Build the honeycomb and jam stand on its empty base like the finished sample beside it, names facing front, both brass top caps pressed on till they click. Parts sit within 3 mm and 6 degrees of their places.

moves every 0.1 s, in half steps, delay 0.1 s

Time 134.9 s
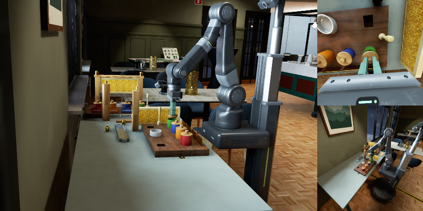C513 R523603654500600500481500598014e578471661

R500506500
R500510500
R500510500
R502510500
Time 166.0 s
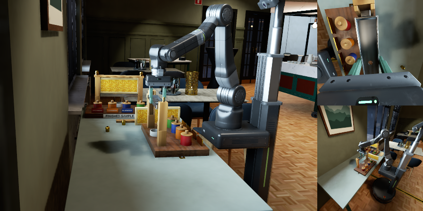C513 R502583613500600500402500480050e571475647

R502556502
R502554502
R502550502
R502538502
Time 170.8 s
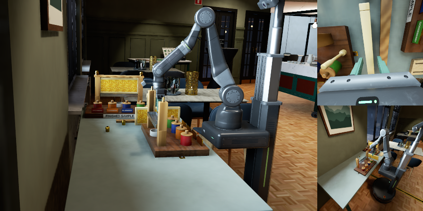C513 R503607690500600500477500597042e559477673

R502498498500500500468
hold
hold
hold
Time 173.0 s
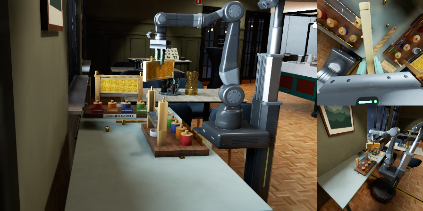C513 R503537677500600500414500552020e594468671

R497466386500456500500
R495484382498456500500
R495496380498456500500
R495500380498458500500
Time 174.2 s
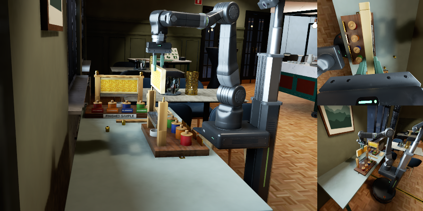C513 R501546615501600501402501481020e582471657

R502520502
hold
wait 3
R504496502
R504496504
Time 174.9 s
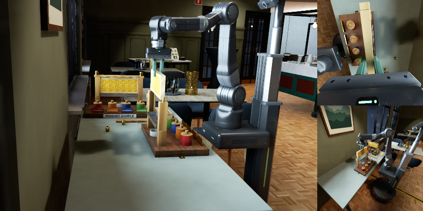C513 R501549615501600500402501481020e582471656

hold
hold
hold
R502494502496498500500
R502494502492498500500
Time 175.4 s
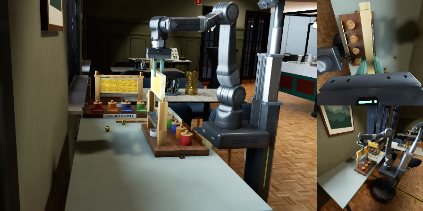C513 R501549616501600499402501480020e582471657

R502496502492500500500
R500500502
R500504502
R502508502
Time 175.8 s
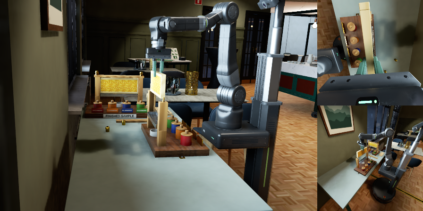C513 R501550616501600496402500480020e582471657

R504506504
R502502506
R500498508
R500502504502500500500
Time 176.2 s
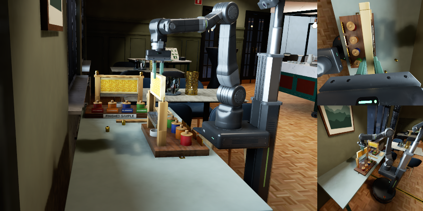C513 R501551617501600496402500480020e582471657

R502504500504500502500
R504506498504500502500
R504506498504500500500
R502506498
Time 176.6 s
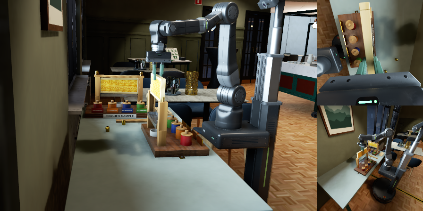C513 R501554616500600499402500480020e581471656

R502502498502500500500
R502498500
hold
hold
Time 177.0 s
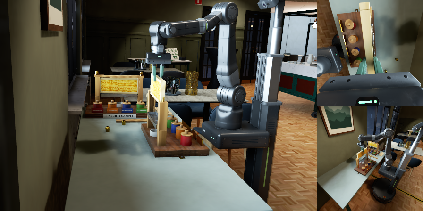C513 R501555616500600500402500480020e581471656

R502516502
R502536502
R502550500
R502554500
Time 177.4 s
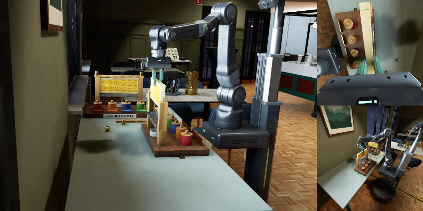C513 R501562616500600500402500481020e579472654

R502556502
R502552502
R502540502
R502526502
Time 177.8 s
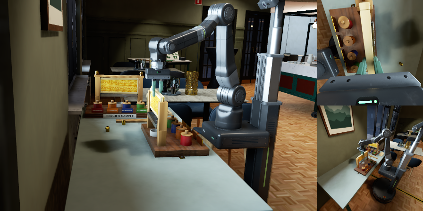C513 R501574616500600500402500480020e576473652

R502516502
R502512502500500500516
hold
hold
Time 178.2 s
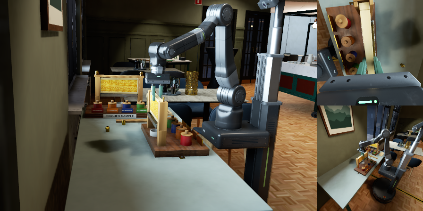C513 R501578616500600500402500480020e574474650

R502502502
hold
hold
R502494502
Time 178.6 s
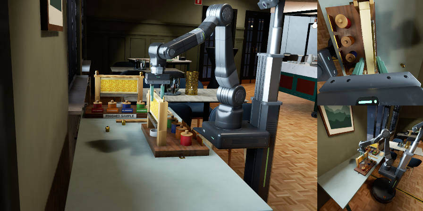C513 R501578616500600500402500480036e574474650

R502474500
R502450504500502502520
R501432518500508502500
R502430538500516500500
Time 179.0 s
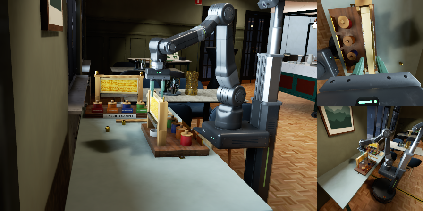C513 R501571616500600500402500482036e576473652

R501450572500526500500
R500476604500532500500
R499492622500536500500
R499500624500540500500
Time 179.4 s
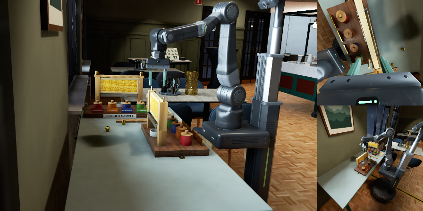C513 R501562634500600500400500503056e583470660

R501504624500544500500
R501506624502548500500
R499504626502550500500
R499506626502550498500
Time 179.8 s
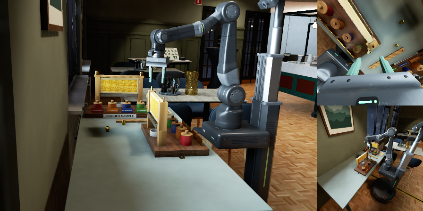C513 R500562665500600499409500541056e586469668

R499514624502550498500
R499524620502552500500
R499544612502552500500
R500566602502550500500
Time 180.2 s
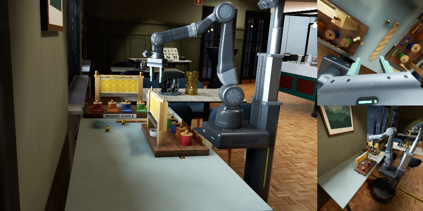C513 R500568692500600499432501573056e581470672

R499590580502548500500
R500608554502546500500
R501618528502542500500
R502622510502538500500
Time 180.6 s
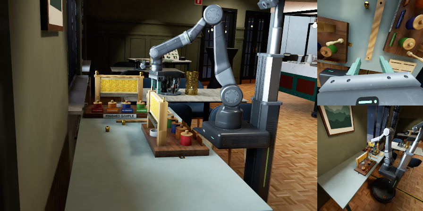C513 R499587704500600499457501590056e570473676

R500620500502534502500
R500610498500528502500
R502584498500518500500
R504554500500508500500
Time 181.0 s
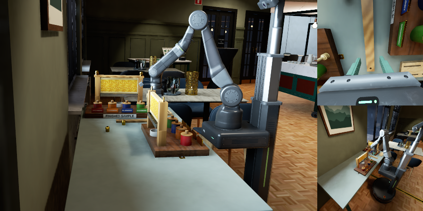C513 R499615705501600500481500598056e549482680

R502526500
hold
R502498498
hold
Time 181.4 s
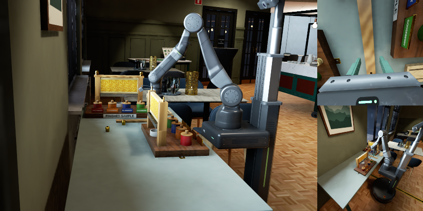C513 R499618705500600500482500598056e546484681

hold
R502498500500502500500
R498508498
R490528496
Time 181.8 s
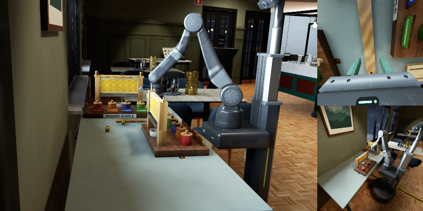C513 R499619705500600500483500599056e546484681

R486540495500498500500
R490542498
R498530498500500502470
R502514498
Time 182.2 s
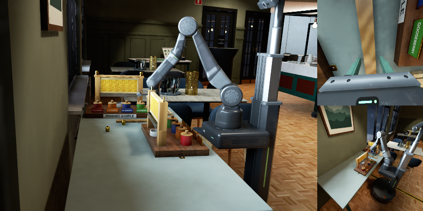C513 R496627704500600499482501598056e538489681

R504502500502500500500
R502498500
R502498498500500500500
hold
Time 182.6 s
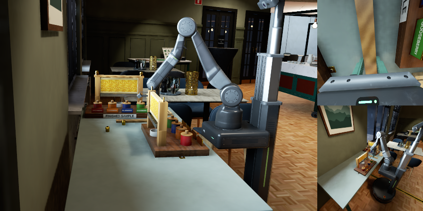C513 R497628704500600500482500598035e538489681

R502484500500498500500
R500462500500496500500
R502434500500490500500
R502406500500482500500
R502386498500474500500
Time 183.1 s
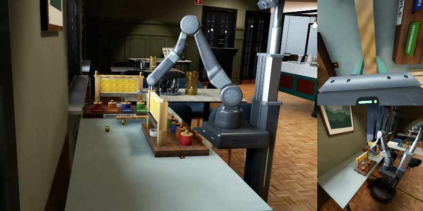C513 R497617704500600500476500597035e548483680

R502380498500466500500
R502380498500462500500
R500380496500458500500
R501382484500456500500
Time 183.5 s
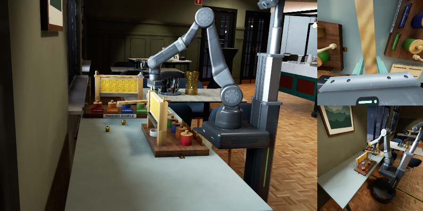C513 R497594704500600500455500589035e562476678

R501388466500454500500
R502400442500452500500
R503414420498450500500
R502432404498450500500
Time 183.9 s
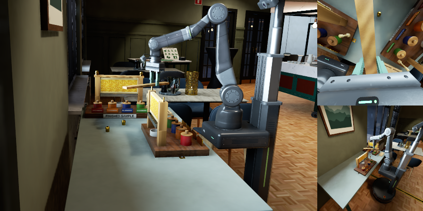C513 R497567694500600501423500564035e580470672

R501450392500450500500
R501466386500450500500
R503476382498452500500
R503482380498454500500
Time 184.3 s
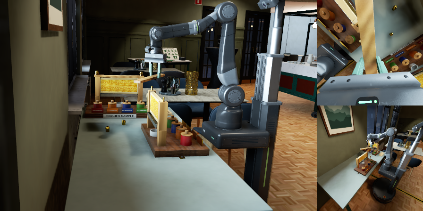C513 R497557671500600501404500530035e586469668

R501484380498456500500
R501486380498460500500
R501490382498464500500
R502506398498470500500
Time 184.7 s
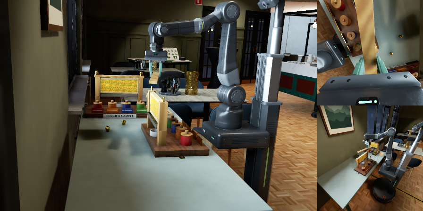C513 R498553644500600501400500497035e585470663

R501532424498478500500
R500548454498486500500
R501550482498492500500
R502536498498496500500
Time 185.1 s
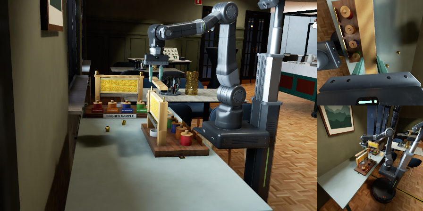C513 R499560630500600501402500482035e580471659

R500514502
hold
R502500500
hold
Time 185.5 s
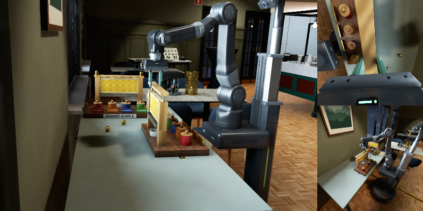C513 R498564630500600500402500480035e580471658

R502500500
R500504502
R500510502
R502510502
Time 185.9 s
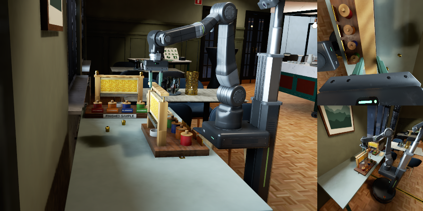C513 R498565630500600500402500481035e579471658

R502510500
R502510500
R502510500
R502508502
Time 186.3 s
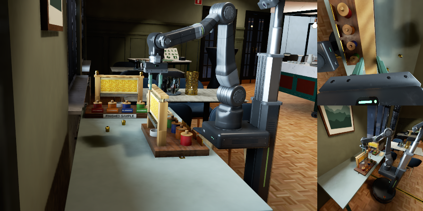C513 R498567630500600500402500481035e578472658

R502510502
R502510502
R502508500
R500508500
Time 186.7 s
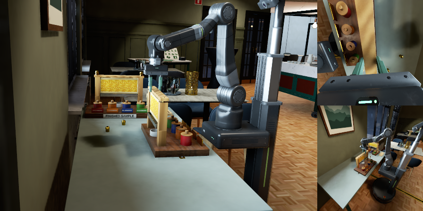C513 R499570630500600500402500481035e578472657

R500510500
hold
R502502502
hold
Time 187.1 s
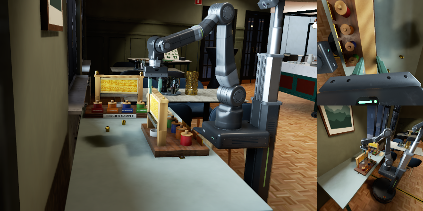C513 R498571630500600500402500481035e577472657

hold
R502498502
hold
hold
hold
R500500500500500500515
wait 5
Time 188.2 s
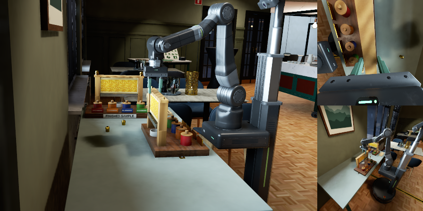C513 R498571630500600500402500481050e577472657

R502496500
R502478502
R498460502500502500493
R476456509500508502500
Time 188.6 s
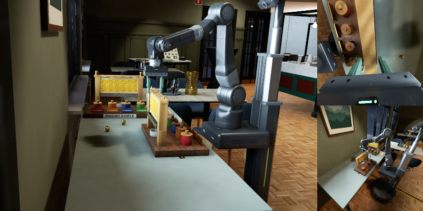C513 R498568630500600500402500481050e578472658

R447464516500514500500
R419488525500520500500
R399514530500524500500
R395532532500528500500
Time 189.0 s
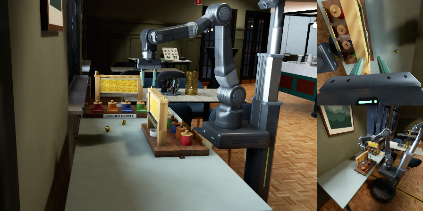C513 R484563634500600500400500493043e566475655

R397542532500532500500
R401552530500534502500
R403560530500536502500
R411568528500536502500
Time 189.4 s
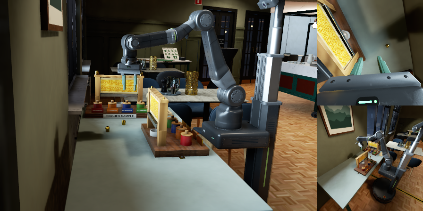C513 R461574640501600500402501518043e545486653

R419578525500534502500
R431588519500532502500
R443598518500532502500
R461602512500526502500
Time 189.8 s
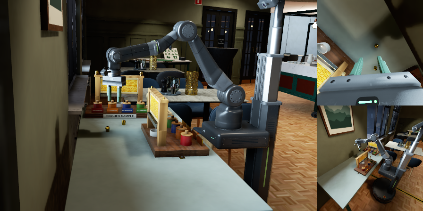C513 R445589645501600500408501540043e531497652

R476602507500520502500
R488580503500514502500
R498554502500508500500
R502524500
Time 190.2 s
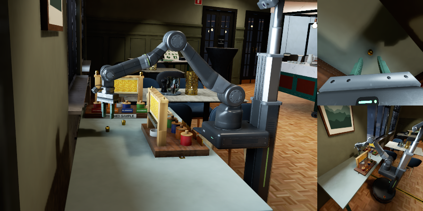C513 R438612646500600500416500555043e519509651

hold
R502498500
hold
hold
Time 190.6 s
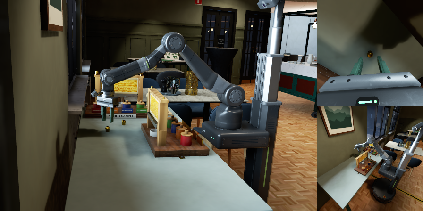C513 R438614646500600500417501555043e519510650

hold
R502498498
hold
R502498498
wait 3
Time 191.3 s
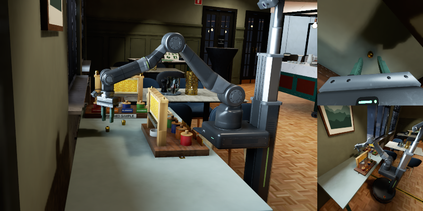C513 R438614646500600500417501555043e519510650

R502524500
R502552500
R500558500
R502548500500500502468
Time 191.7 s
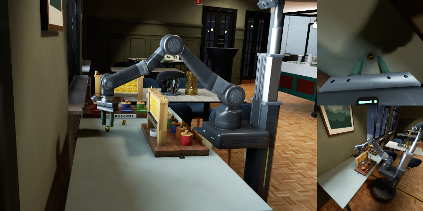C513 R438623646501600500417501555043e516514649

R502526502
R502508500
hold
R502498500
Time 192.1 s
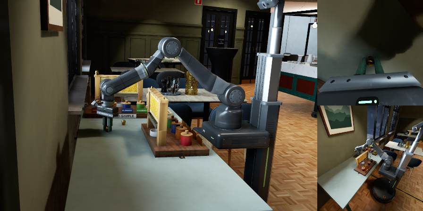C513 R438627646500600500417500555021e515516649

hold
R502494500
R502474500
R506448496
R521420483
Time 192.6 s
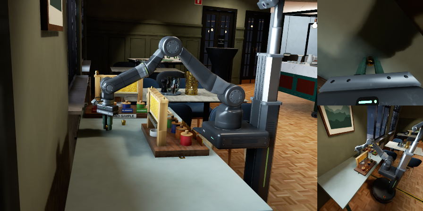C513 R438621646500600500417500555021e517513649

R535402467
R550400452
R563408443
R569416437
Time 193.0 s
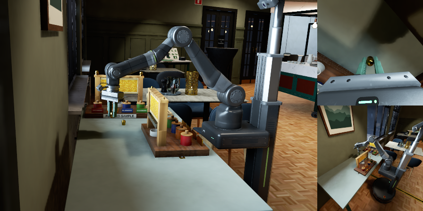C513 R449601636499600500417500555021e531498647

R573422433500500498500
R575428429
R577432427
R579436427
